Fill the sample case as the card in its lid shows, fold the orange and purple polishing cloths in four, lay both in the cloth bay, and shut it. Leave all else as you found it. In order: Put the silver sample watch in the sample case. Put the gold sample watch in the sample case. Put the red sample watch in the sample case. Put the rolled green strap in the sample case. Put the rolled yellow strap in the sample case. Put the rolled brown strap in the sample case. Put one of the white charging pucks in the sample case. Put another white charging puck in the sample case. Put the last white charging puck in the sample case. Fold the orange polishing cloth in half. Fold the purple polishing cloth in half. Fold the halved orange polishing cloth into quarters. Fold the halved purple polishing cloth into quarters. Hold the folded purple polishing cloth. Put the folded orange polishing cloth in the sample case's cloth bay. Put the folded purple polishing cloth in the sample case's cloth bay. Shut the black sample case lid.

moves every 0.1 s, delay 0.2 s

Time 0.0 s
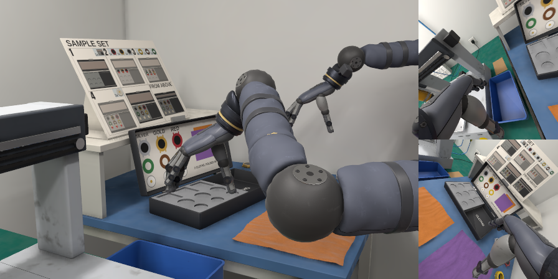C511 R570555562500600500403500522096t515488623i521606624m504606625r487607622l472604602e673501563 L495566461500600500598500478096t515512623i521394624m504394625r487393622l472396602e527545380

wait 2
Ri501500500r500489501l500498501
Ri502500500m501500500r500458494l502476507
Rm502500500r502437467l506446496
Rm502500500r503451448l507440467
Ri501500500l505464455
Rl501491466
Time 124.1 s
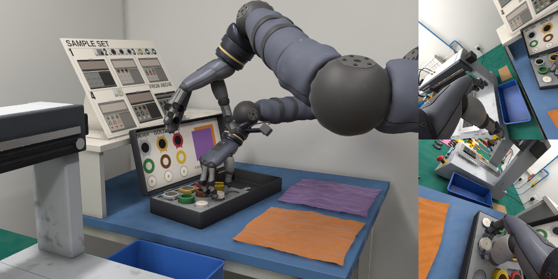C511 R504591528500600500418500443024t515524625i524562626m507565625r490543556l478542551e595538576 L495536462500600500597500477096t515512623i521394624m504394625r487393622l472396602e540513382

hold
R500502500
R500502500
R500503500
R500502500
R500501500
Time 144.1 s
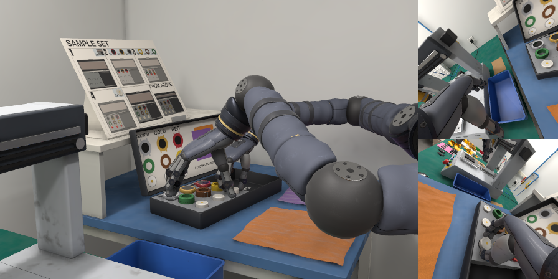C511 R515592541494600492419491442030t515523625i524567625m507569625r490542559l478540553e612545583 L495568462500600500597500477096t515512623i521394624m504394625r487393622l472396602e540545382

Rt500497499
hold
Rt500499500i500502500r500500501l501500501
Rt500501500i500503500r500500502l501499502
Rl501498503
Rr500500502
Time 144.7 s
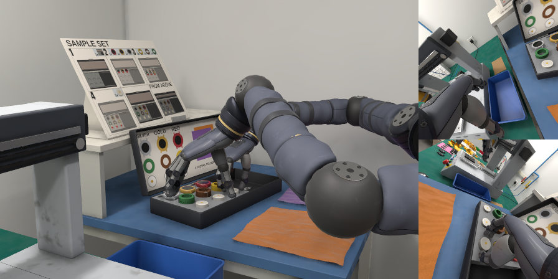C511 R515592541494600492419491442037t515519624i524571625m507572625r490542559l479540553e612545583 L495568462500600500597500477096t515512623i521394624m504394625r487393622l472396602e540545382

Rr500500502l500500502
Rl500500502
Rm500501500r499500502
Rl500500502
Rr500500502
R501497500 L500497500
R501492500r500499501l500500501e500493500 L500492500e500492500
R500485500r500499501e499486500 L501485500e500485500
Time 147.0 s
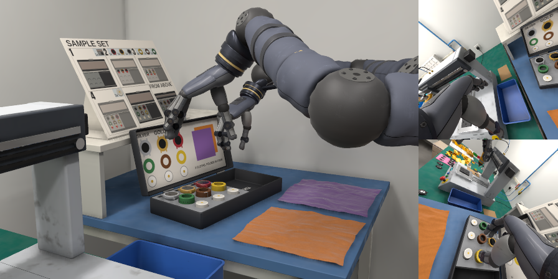C511 R515560541494600492419491442038t515520624i524573625m507573625r490540566l478539559e612514583 L495537462500600500597500477096t515512623i521394624m504394625r487393622l472396602e540514383

R500480500e500480500 L500480500e500480500
R500480500e500480500 L500481500e500480500
R501482500e500480500 L501482499e500481499
R500486500e500481500 L500486499e500484499
R500492500e499487500 L500492500e500490499
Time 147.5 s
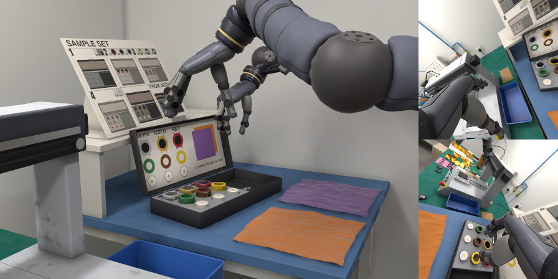C511 R515550541494600492419491442038t515520624i524573625m507573625r490540566l478539559e612504583 L495526462500600500597500477096t515512623i521394624m504394625r487393622l472396602e540503382

hold
hold
hold
hold
R501499499
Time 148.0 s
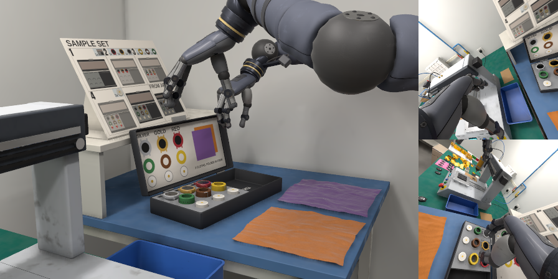C511 R515547541494600492419491442038t515520624i524573625m507573625r490540566l478539559e612501583 L495524462500600500597500477096t515512623i521394624m504394625r487393622l472396602e540500382

hold
Li501500500r500507501l500501501
Li502500500m501500500r500533498l502518507
Li502500500m502500500r502561474l505549500
Lr502553453l507561474
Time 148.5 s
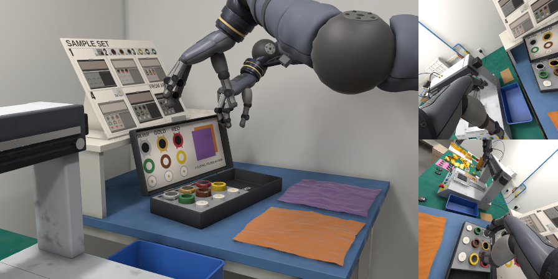C511 R515547541494600492419491442038t515520624i524573625m507573625r490540566l478539559e612500583 L495524462500600500597500477096t515512623i522395624m504394625r488399622l472397603e540500382

Lr504527453l505541452
Lr502506474l503514463
Lr500501492l500500482
Lr500500495l500499494
R502501500500502499500i500501500 L502503501500501500500t500498501i500501501m500502500
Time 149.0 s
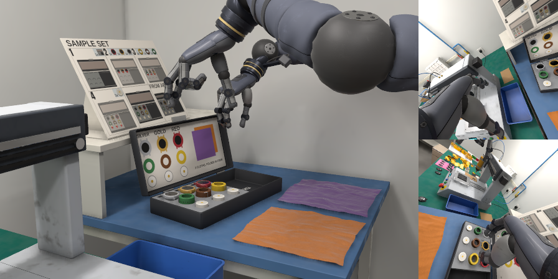C511 R515547541494600492419491442038t515520624i524573625m507573625r490540566l478539559e612500583 L495524462500600500597500477096t515512623i523394624m506394625r490460570l479462564e540500382

R505505499500506499500 L505511505500503500500r500500498
R508510498500510499500t500499500i500502500m499502500 L509518508501504500500i500504501m500501500r500500499
R511513497500512499500 L511523510501505499500t500498501m500503500
R512514497500514499500t500497500i500502500m500502500 L512525511501506499500t500497501m500501500
R513515496499515499500 L513528513501507500500t500489503i501499500m500504501r500499499l501500499
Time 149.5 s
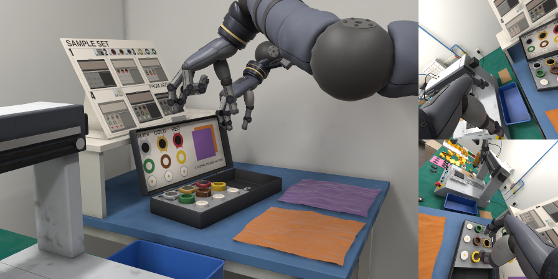C511 R517550541495600493413492451039t515520624i524574625m506574625r490540566l478539559e615497583 L497529465500600501596500473096t515510624i523400626m506395625r490460566l478461559e540505382

R514517496499516498500t500497500i500503500m500502500 L514530514501507500500t500497500i501496499m500503500r500499500l501500500
R515518496500517498500i500502500m500502500 L515532515501507500500t500498500i501498499m500504500
R515518496500517498500t500497500i500503500m500503500 L516533516502507499500t500500499i500506499m500504500
R515518496499518498500 L516533516502508499500t499497500i500504500m500505500e503518502
R515519496499518498500t500497500i500503500m500503500 L515533515501508499500i500503499e503515503
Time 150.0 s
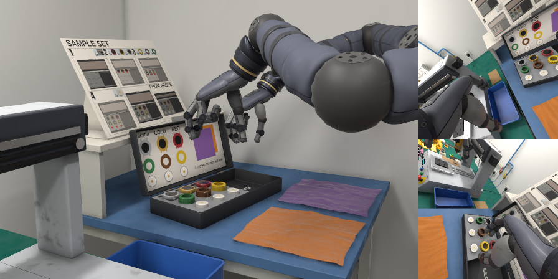C511 R525559539496600494403495478046t515516624i524577625m506577625r490540566l478539559e619491583 L505545472501600502592500461088t516504625i524401626m506401625r490459566l479461559e541515384

R515518496500518499500 L515533515501508500500t500497500i500503500m500504500
R514517496500518499500t500498500i500502500m500502500 L515532515501507500500t500492500m501505500
R514517497499517498500 L515531514502507499500t500498500i500504500
R513516497499516498500t501498500i500502500m500502500 L514529514502507499500t500498500m500505500
R512515497500515499500 L513528512501506500500t500498500i500503500m500505500
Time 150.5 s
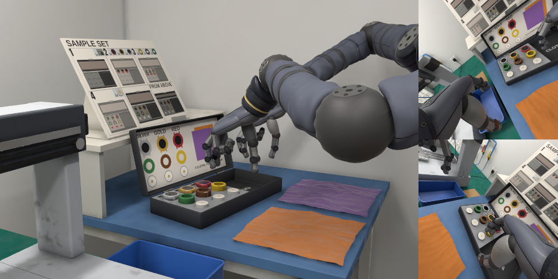C511 R532569537496600494401497510053t514513624i524581625m506581625r490540566l478539559e619492583 L513562480503600504586499449074t515497625i524408626m506408625r490459566l479461559e544525386

R511513497500514499500t500498500i500502500m500502500 L511525511501506500500t500493500i500504500m500505500
R510512497500512499500 L510522510501505500500t500498500m500505500
R507509498500508499500 L507515508501504500500t500499500i500503500m500503500
R504505499500504499500 L504507504t500499500i500503500
R501501499 L501502500
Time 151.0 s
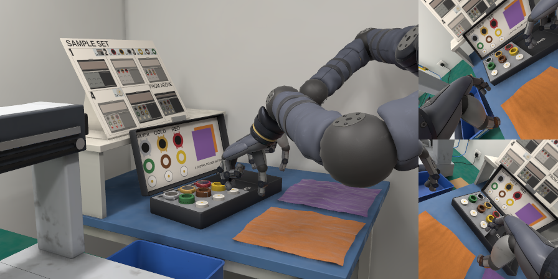C511 R538576535497600494406499535057t515511624i524583625m506583625r490540566l478539559e616497583 L519576487504600505580500440063t515493625i524414626m506416626r490459566l479461559e546532389

hold
Lt500498500
hold
Lt500501500m500501500
L500500499t500492499i500505499m500505499r500500499l500500499
R499500499 Lt500501500i500500499m500501500r500501500l500500501 B500500498
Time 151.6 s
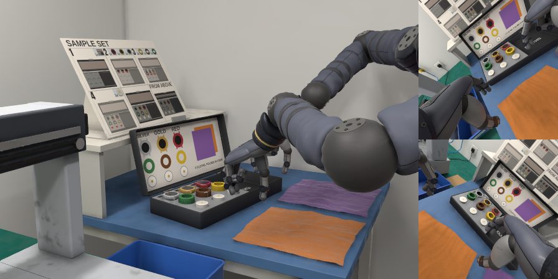C511 R539577535497600494407500537058t515511624i524583625m506583625r490540566l478539559e616497583 L520577487504600506579500439060t515491625i524416626m506417626r490459566l479461559e546533388

L499500498500499500500t500500499i500499500m500498500 B500500496
R499500498500499500500 Lm500497500 B500500494
R498500498 L499499497 B500500493
R497500497500499500500 L499499496500499500500l500500499 B500500492
R496499495500499500500 L498500494 B500500490
